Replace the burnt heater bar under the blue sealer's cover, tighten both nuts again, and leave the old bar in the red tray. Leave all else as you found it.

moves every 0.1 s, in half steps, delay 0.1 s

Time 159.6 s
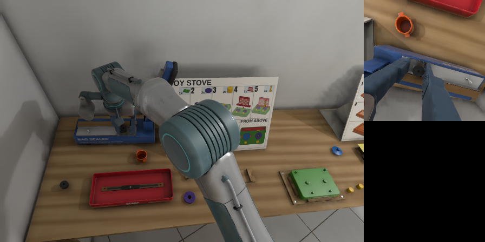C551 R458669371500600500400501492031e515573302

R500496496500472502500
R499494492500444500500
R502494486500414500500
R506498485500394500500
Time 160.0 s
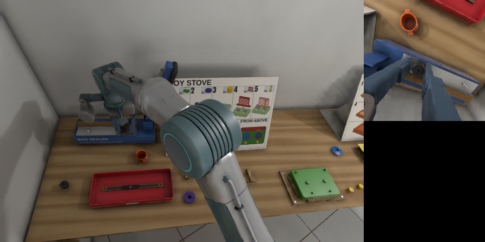C551 R458668371500600500406500465031e516572301

R511498487500386500500
R513498490501384498500
R515496493502384499500
R515496494500384500500
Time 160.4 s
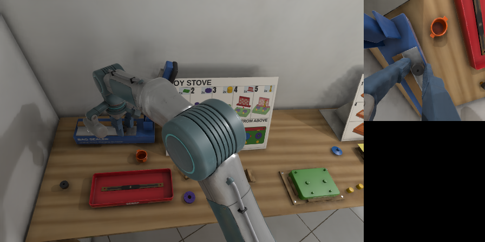C551 R460669368500600500463500407031e517570299

R516498498500384500500
R516500501500382500500
R515498506502382500500
R512500507502386501500
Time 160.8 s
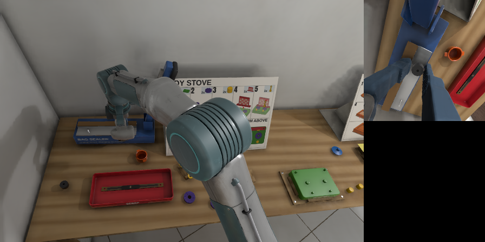C551 R463669369500600500546500411031e519569299

R507500507500404500500
R504500507500426500469
R502498503502458499500
R502498499
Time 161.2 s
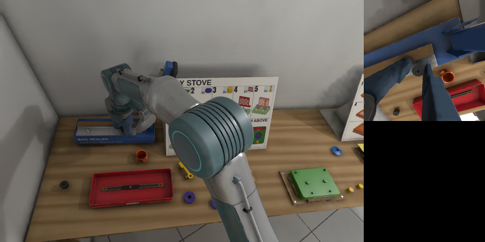C551 R464669370500600500590500456025e519569300

hold
R501498497500506500500
R500498496500528500500
R497498493500554500500
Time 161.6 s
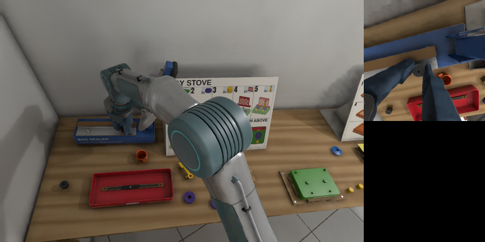C551 R464669371500600500589500455024e519570300

R493498492500578500500
R493498493498594501500
R490498493499600501500
R489498495499600502500
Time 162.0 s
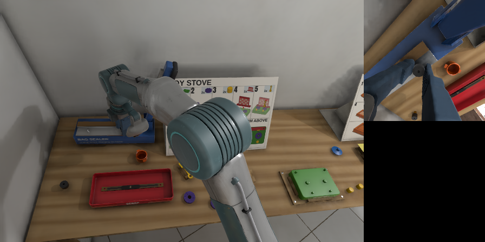C551 R463669369500600500549500413024e518570300

R490498498499600502500
R490498500500600502500
R490498501500602502500
R490498503498600502500
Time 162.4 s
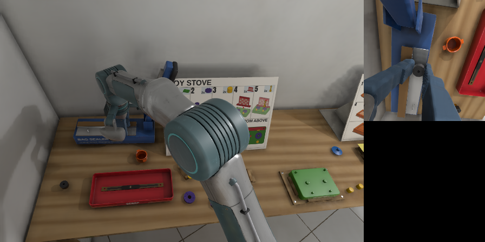C551 R461669369500600500479500402024e517570300

R491498505498588501500
R494498506498572501500
R496498505500562503500
R497498506500556503500
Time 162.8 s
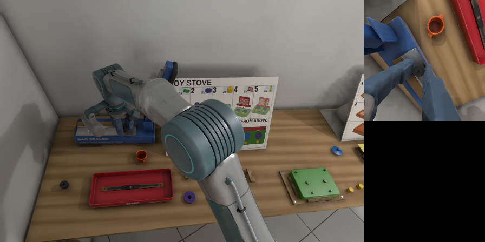C551 R459669370501600500427500431024e516572301

R498498506499550502500
R499498504499544502500
R500498504500540500500
R500498504502536501500
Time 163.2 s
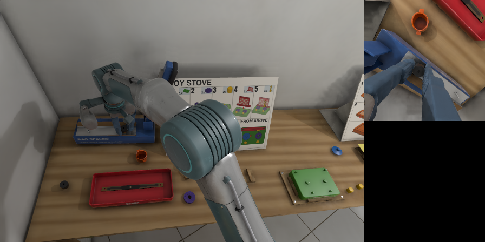C551 R459669370500600500408500460024e515573301

R500498504502534501500
R501498504500530500500
R501498504499528502500
R501498504502524502500
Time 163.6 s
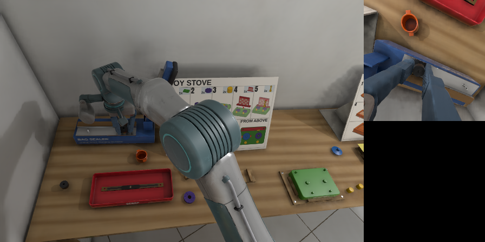C551 R458669371501600499402500482024e515573302

R502498502502516500500
hold
hold
R502498498500502500510
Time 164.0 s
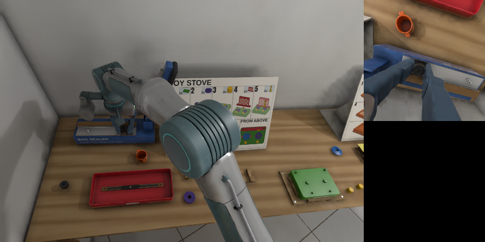C551 R458669372500600500400500491024e515573302

R502498498500502500506
hold
hold
R502498498500496500500
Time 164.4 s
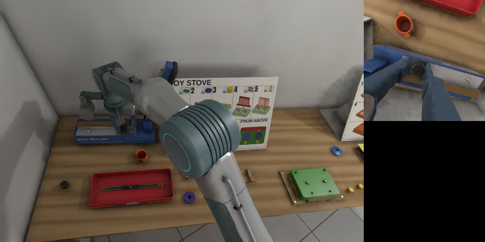C551 R458669372500600500400500491031e515573302

R500496496500478500500
R499494492500456500500
R500494488500434500500
R503496488502420500500
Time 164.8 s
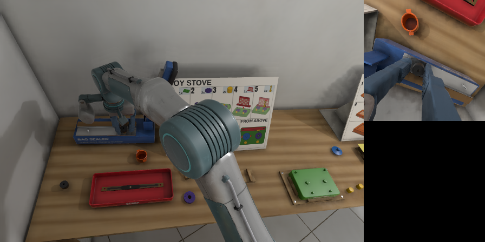C551 R458668370500600500407500463031e515572301

R507500492500426500500
R508500495500442500469
R507500498500468500500
R503500497500488500500
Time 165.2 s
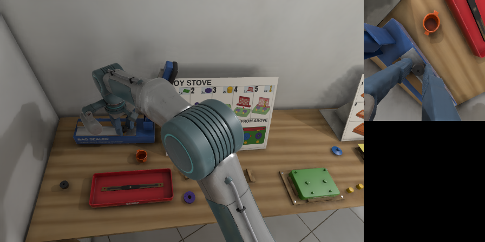C551 R459669370500600500430500428024e516571300

hold
R500498497500502500500
R501498499500518500500
R500498500500534500500
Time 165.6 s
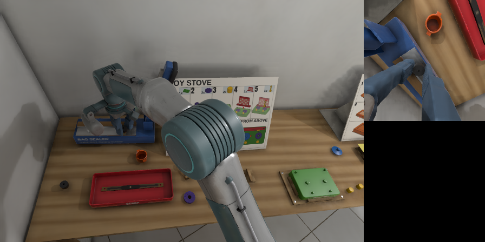C551 R459669370500600500428500430024e516571300

R500498503500538500500
R500498503500534500500
R499498502500530500500
R501498503500526500500
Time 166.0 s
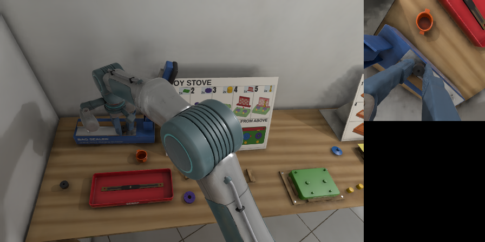C551 R459669370500600500414500449025e516572301

R502498501500518500500
hold
hold
R503498499500500500510
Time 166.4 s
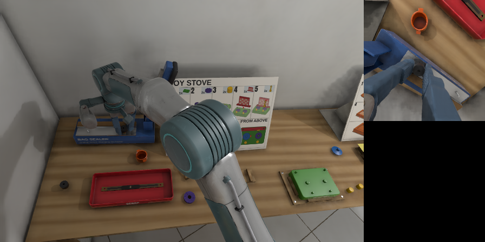C551 R458669370500600500411500455024e515572301

R503498499500500500506
hold
hold
hold
R503498499
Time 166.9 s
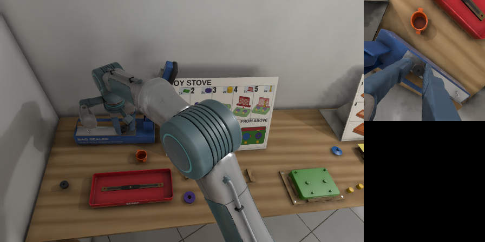C551 R458669370500600500410500455030e515572301

R501496498
R501490498
R499480497
R498470495502500501500
R494464490503498504503
R484462479509492509500
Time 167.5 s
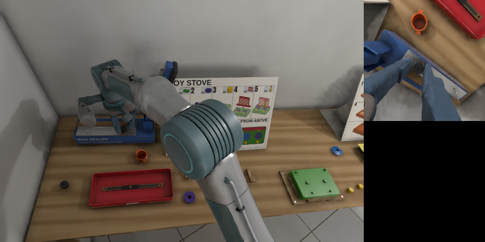C551 R458665370500600500411500455031e516570299

R474464462514484516500
R459472440525470522500
R446480425530456524500
R437490411533440519500
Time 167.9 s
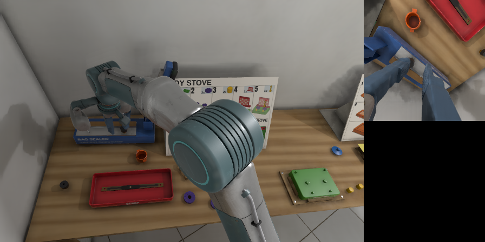C551 R451659361487598512419496441034e521559286

R434498406533430511500
R432506405525422497500
R433512405517420483500
R434518405504424473500
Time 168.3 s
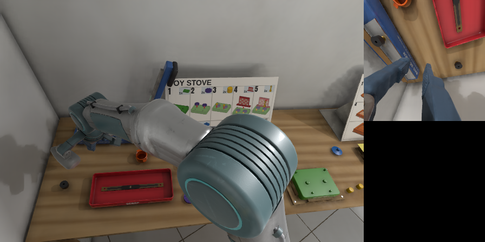C551 R437659342474594521460509409034e519555276

R437522407494432466500
R442526416484444466500
R451532430482458467500
R468538451483474475500
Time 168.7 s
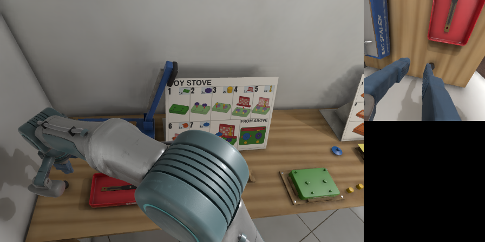C551 R423665324490599507507508401034e504565276

R481538468488484485500
R494530485
R501520496
R504508501
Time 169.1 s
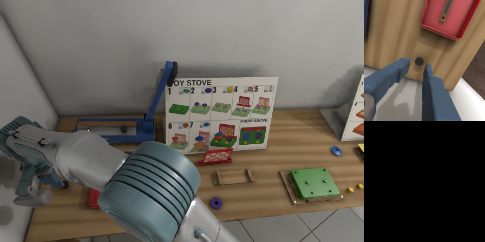C551 R419672318500600500518500402034e498571277

hold
R502496500500500500500
hold
hold
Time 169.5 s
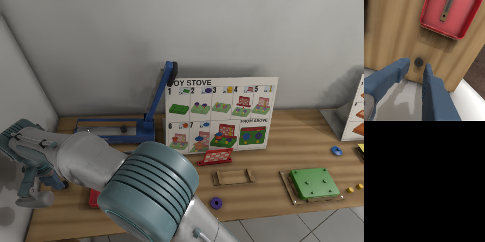C551 R419673318500600500518500402034e497571277

R502502498
R502506500500502500500
R502512500500504500500
R502518500500506500500
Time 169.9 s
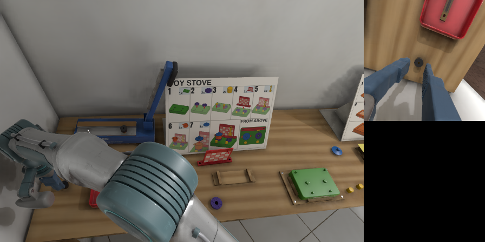C551 R419674318500600500517500401034e497572277

R504524501500506500500
R502528500500504500500
R502526500
R504524501500502502500
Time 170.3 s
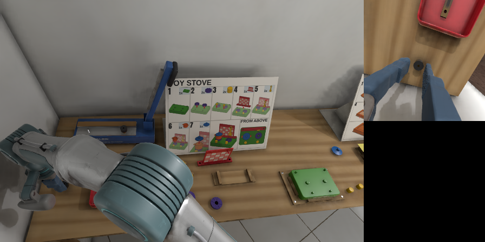C551 R419680318501600500514500401034e495574278

R504518503
R504514503
R500506502500500500500
hold
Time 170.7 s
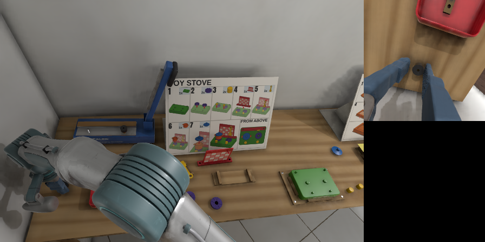C551 R420684319500600500513500401034e494576279

R502498500
R504498501
R504496501500500500483
R502496500
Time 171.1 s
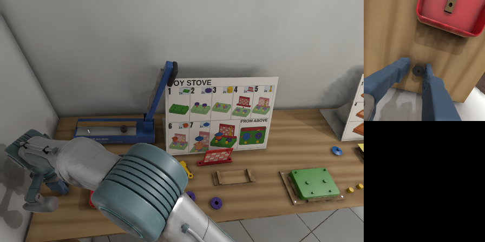C551 R419685319500600500513500401034e494576279

hold
hold
hold
hold
